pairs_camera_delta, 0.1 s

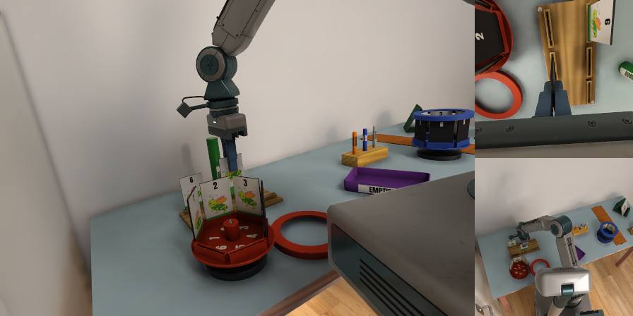R -14 17 615, 13 95 28, -45 -19 87, 3. Camera 311, -12 -95 -27

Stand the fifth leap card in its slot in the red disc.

position x=-13 y=-36 z=-25 rotation rx=+1.3 ry=+10.6 rz=+2.9 grip=-3
